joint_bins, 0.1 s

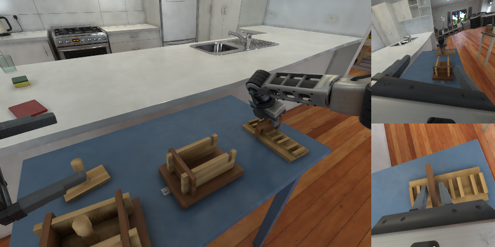R joints 90 49 -106 63 -117 80 100, 556 -511 64, 9 -55 -83, -99 -17 0, 28. L joints 11 33 0 137 -93 57 -45, 381 89 255, 42 -90 -7, -85 -37 -38, 110. Torso joints 404. Base. Camera 124 -28 445, 78 -26 -57, -32 -95 0

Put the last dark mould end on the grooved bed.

127 127 128 127 128 127 128 66 128 128 128 128 128 128 128 255 128 128 128 128
